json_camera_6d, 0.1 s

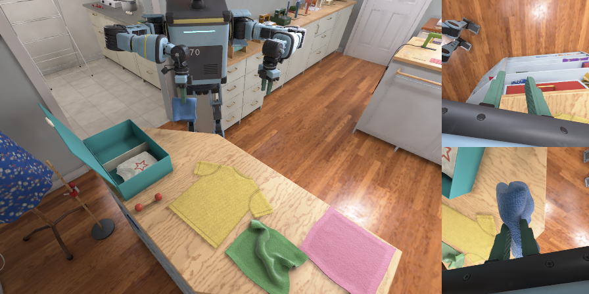R -178 -228 1059, 0 87 49, 1 -49 87, 16. L 231 -292 1123, 1 71 70, 47 62 -63, 32. Base. Camera 818, 0 -71 -70
{"right": {"position": [-0.178, -0.228, 1.059], "rotation": [-1.000, -0.007, 0.004, 0.008, -0.493, 0.870], "gripper": 0.016}, "left": {"position": [0.231, -0.292, 1.123], "rotation": [0.881, -0.336, 0.334, 0.474, 0.617, -0.628], "gripper": 0.032}, "base": [0.000, 0.000, 0.000]}

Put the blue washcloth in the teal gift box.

{"right": {"position": [-0.190, -0.227, 1.054], "rotation": [-0.999, -0.038, 0.023, 0.039, -0.489, 0.872], "gripper": 0.012}, "left": {"position": [0.231, -0.292, 1.123], "rotation": [0.881, -0.336, 0.334, 0.474, 0.617, -0.628], "gripper": 0.032}, "base": [0.000, 0.000, 0.000]}
